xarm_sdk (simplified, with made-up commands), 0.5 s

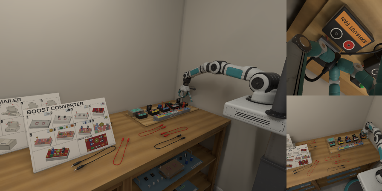R 805 -263 94, 18 -7 -98, 19 98 -4, 10, tips 0 -13 132, 101 -33 138, 7 10 131, -8 11 133, -102 -33 138. Base. Camera -198 1065 570, 75 -59 -28, -61 -79 4
arm.set_servo_cartesian([804.6, -263.5, 94.4, -177.9, 10.7, 169.6])
arm.set_gripper_position(51)
arm.move_thumb(0.0, -12.6, 132.5)
arm.move_index(101.1, -33.2, 138.2)
arm.move_middle(7.4, 10.2, 131.5)
arm.move_ring(-7.6, 10.7, 132.8)
arm.move_little(-101.6, -32.8, 138.3)
base.move(0.0, 0.0, 0.0)

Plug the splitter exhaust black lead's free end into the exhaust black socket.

arm.set_servo_cartesian([811.8, -278.9, 72.1, -178.0, 11.6, 170.1])
arm.set_gripper_position(37)
arm.move_thumb(0.0, -11.4, 131.4)
arm.move_index(101.7, -33.2, 137.5)
arm.move_middle(7.7, 9.6, 131.1)
arm.move_ring(-6.0, 8.4, 131.0)
arm.move_little(-101.3, -32.6, 137.6)
